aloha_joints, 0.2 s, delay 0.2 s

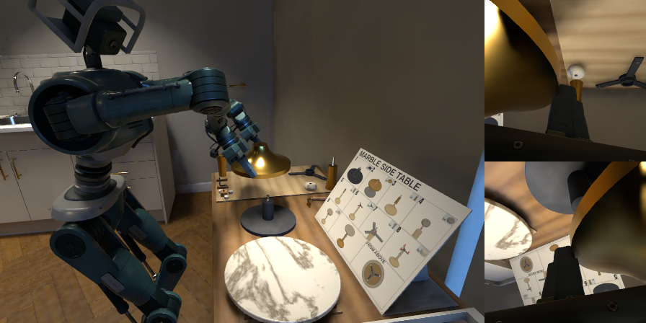R joints 100 8 -116 103 -118 83 -59, 479 -34 201, 54 -24 -81, 35 94 -4, 0. L joints 99 49 -115 106 59 -47 54, 557 199 207, 56 -15 -82, 31 95 4, 0. Torso joints 400. Base. Camera 374 -864 559, 8 93 -35, 99 -10 -4
[1.720, 0.858, -2.015, 1.854, 1.028, -0.817, 0.945, 0.00, 1.746, 0.140, -2.026, 1.803, -2.051, 1.446, -1.025, 0.00, 0.400, 0.000, 0.000, 0.000]

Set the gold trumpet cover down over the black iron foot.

[1.678, 0.675, -2.000, 1.811, 0.977, -0.820, 1.096, 0.00, 1.755, 0.304, -2.082, 1.910, -2.147, 1.349, -1.050, 0.00, 0.398, 0.000, 0.000, -0.001]
